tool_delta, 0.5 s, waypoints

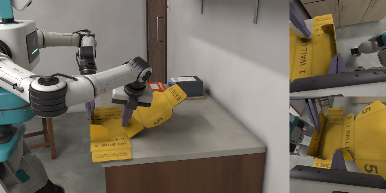R -80 438 1070, -23 85 47, 97 19 13, 0. L -220 453 1171, 7 87 -49, -99 0 -15, 3. Base. Camera 1337, -1 31 95, 100 2 0

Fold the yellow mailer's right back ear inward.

R504516531500500500500 L500501500499500500497 B500500500
